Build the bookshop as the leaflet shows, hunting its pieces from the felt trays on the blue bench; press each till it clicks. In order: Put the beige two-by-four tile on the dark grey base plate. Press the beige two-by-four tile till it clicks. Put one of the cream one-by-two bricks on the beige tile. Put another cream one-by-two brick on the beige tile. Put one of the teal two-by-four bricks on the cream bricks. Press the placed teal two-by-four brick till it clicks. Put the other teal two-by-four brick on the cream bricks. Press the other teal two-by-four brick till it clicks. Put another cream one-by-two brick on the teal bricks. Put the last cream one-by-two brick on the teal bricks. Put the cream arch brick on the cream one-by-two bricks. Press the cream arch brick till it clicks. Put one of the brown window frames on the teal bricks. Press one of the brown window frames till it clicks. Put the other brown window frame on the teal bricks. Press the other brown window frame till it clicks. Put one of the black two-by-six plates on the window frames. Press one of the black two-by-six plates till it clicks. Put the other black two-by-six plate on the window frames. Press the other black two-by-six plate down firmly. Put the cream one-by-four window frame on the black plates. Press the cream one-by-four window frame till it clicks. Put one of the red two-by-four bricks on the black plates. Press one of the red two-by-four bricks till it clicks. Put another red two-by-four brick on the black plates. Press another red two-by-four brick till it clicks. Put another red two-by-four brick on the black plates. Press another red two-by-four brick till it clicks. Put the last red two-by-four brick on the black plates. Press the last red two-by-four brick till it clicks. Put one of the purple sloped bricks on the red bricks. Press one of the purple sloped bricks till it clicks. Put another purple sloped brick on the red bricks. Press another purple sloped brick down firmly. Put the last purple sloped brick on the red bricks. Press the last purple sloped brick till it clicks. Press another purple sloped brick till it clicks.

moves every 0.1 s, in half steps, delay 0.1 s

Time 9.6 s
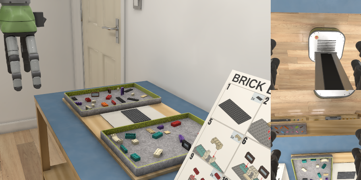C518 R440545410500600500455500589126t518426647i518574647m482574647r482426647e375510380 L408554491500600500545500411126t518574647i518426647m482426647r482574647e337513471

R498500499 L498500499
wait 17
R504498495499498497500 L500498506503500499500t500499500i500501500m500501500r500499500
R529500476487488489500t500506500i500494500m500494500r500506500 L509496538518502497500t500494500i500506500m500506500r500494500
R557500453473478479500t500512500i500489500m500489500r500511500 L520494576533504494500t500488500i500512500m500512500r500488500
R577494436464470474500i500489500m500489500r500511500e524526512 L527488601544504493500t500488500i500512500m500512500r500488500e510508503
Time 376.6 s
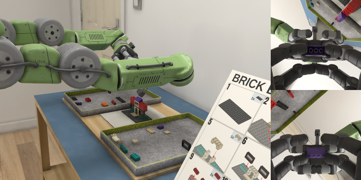C518 R496568507440525576430438465016t518482631i518514631m482521631r482479630e466541422 L499564509527525407569562537025t518520632i518479631m482494630r482505631e422534520

Rt500503500i500495500
Rt500503500i500495500
Rt500503500i500495500
Rt500503500i500495500
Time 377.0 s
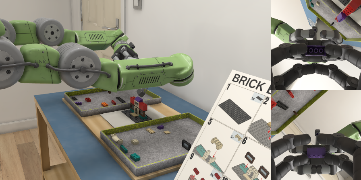C518 R496568507440525576430438465007t518486631i518509631m482521631r482479630e466541422 L499564509527525407569562537025t518520632i518479631m482494630r482505631e422534520

Rt500503500 Lt500492495i500510496
Rt500503500
Rt500503500
Rt500503500
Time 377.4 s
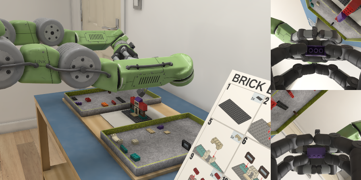C518 R496568507440525576430438465000t518489631i518504631m482521631r482479630e466541422 L499564509527525407569562537025t518520631i518479632m482494630r482505631e422534520

Rt500503500
Rt500504500
hold
Rt500504499
Rt500500498i500496498m500497499r500503500
Rt500500498i500495497m500496499r500503499
Rt500501498i500494497r500504499
hold
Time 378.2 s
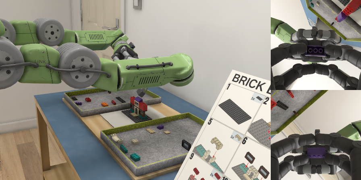C518 R496568507440525576429439465000t518492631i518504631m482521631r482480630e466541422 L499564509527525407569562537025t518520631i518479632m482494630r482505631e422534520

Rm500496498r500502499
hold
hold
hold
Rt500502498i500497498
hold
hold
Rt500501499
hold
hold
hold
Ri500498498
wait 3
Lt500493497i499511495
hold
hold
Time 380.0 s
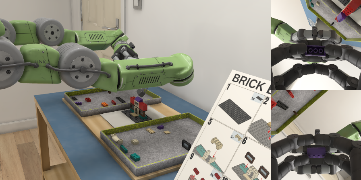C518 R496568507440525576429439465000t518491630i518504630m482521631r482481630e466541422 L499564509527525407569562537025t518520631i518479632m482494630r482505631e422534520

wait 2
Li499511494
hold
Lt500495497i499509496m500507496r500494496
Lt500498499i500503499m500502499r500498499
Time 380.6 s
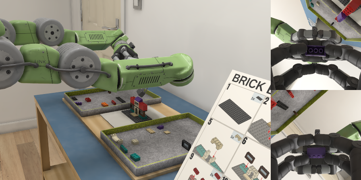C518 R496568507440525576429439465000t518491630i518504630m482521631r482481630e466541422 L499564509527525407569562537025t518520631i518479632m482494630r482505631e422534520

Lt500501500i500499500m500499500r500501500
Li500498500r500501500
Lt500502500i500497500m500498500r500502500
Lt500503500i500496500m500498500r500502500
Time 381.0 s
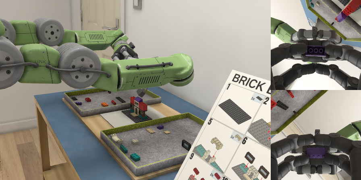C518 R496568507440525576429439465000t518491630i518504630m482521630r482481630e466541422 L499564509527525407569562537026t518521631i518479632m482493631r482507631e422534520

Rt500501499m500496499 Lt500505500i500494500m500493500r500507500
Lt500508500i500491500m500483500r500517500
Ri500498499 Lt500504499i500495499
Lt500500499i500499499
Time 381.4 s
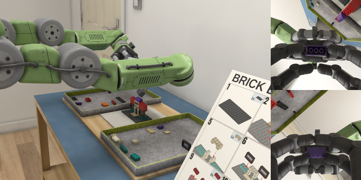C518 R496568507440525576430438465000t518491630i518504630m482520631r482480630e466541422 L499564509527525407569562537037t518526631i518473632m482486631r482513631e422534520

Li500503499
Li500504500
L496498500
L490498511
